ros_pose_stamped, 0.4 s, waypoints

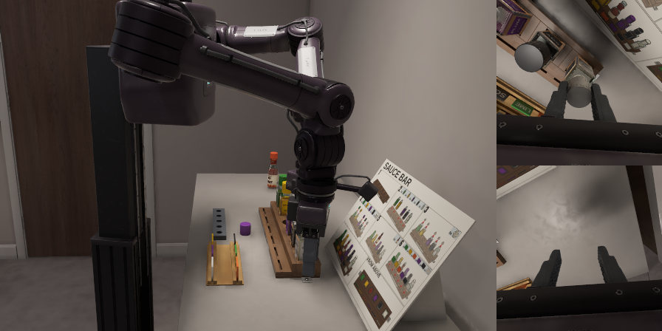R 386 -378 1057, 0 0 -100, -15 -99 0, 50. L 390 -77 1006, 0 0 -100, 71 -70 0, 31. Base. Camera 336 -1091 1432, -9 96 -27, 99 10 3
right_pose: {position: {x: 0.3861, y: -0.3776, z: 1.0572}, orientation: {x: 0.997, y: -0.075, z: -0.001, w: 0.001}}
right_gripper: {position: 0.0503}
left_pose: {position: {x: 0.3901, y: -0.0767, z: 1.0063}, orientation: {x: 0.922, y: 0.386, z: 0.001, w: 0.000}}
left_gripper: {position: 0.0308}
base: {forward: 0.0000, left: 0.0000, turn_left: 0.000}

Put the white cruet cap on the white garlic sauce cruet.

right_pose: {position: {x: 0.3861, y: -0.3782, z: 1.0569}, orientation: {x: 0.997, y: -0.075, z: -0.001, w: 0.001}}
left_pose: {position: {x: 0.3895, y: -0.0771, z: 1.0035}, orientation: {x: 0.997, y: -0.074, z: 0.001, w: 0.000}}
left_gripper: {position: 0.0000}
